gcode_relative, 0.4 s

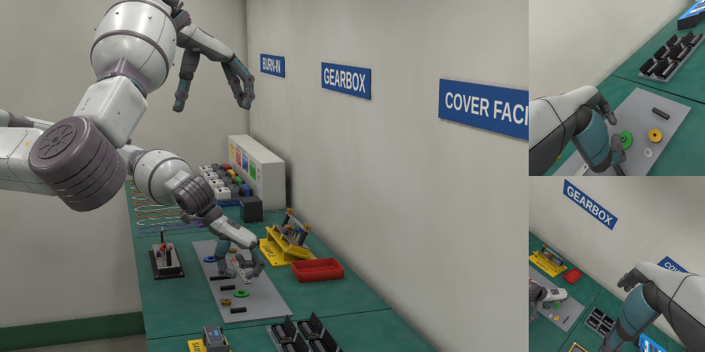R 630 -290 538, 0 0 -100, 100 0 0, 119, tips 21 -14 152, 30 130 154, 6 130 155. L 742 -95 52, 2 -5 -100, -88 47 -4, 10, tips 24 -36 133, 26 -80 136, 9 -54 93. Base. Camera 266 -1655 691, 32 92 -22, 94 -34 -2

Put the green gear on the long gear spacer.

T2 G91 G1 X0.0 Y0.0 Z-32.1 A0.0 B0.0 C0.0 S10.6
